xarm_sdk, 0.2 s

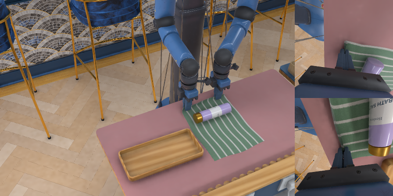R 357 -235 13, 4 0 -100, 100 3 4, 8. L 349 -72 13, 3 0 -100, 100 3 3, 2. Base. Camera 1365 -815 1201, -67 26 -70, 37 93 -1
right.set_servo_cartesian([357.1, -234.5, 12.8, 177.7, 0.3, 91.8])
right.set_gripper_position(69)
left.set_servo_cartesian([349.0, -72.3, 12.9, 178.0, 0.1, 91.8])
left.set_gripper_position(20)
base.move(0.0, 0.0, 0.0)

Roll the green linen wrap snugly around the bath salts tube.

right.set_servo_cartesian([354.7, -235.2, 17.0, 179.5, 0.2, 91.8])
right.set_gripper_position(4)
left.set_servo_cartesian([348.4, -70.5, 18.2, 179.4, -0.1, 91.8])
left.set_gripper_position(0)
base.move(0.0, 0.1, 0.0)
